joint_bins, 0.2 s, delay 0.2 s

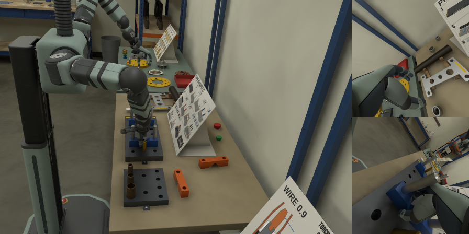R joints 101 36 31 116 2 0 -117, 367 -105 43, 7 0 -100, -1 100 0, 28, tips 12 18 105, 20 59 105, 5 59 106, -9 36 46. L joints 170 33 -25 129 14 11 -19, 410 427 252, 0 0 -100, -91 -41 0, 56, tips 12 -5 104, 20 -74 105, 6 -74 105, -8 -34 55. Torso joints 819. Base. Camera 288 -1288 808, 17 87 -46, 98 -15 8

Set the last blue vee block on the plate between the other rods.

128 128 128 128 128 128 128 124 128 126 128 128 130 128 128 130 128 128 127 132 128 128 128 128 128 128 128 187 128 128 128 128 128 128 128 128 128 128 128 128 128 128 128 128
